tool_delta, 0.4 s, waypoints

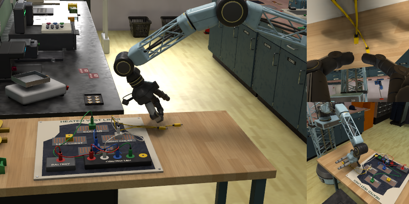R 62 785 1849, 57 82 5, 6 -9 99, 14, tips 0 -20 158, 30 124 157, 0 18 160, -30 124 157. Base. Camera 1701, 1 36 93, 100 -4 0

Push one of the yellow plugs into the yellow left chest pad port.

R509499513500501499499t500500499i500500500m500500500r500499500 B500500500
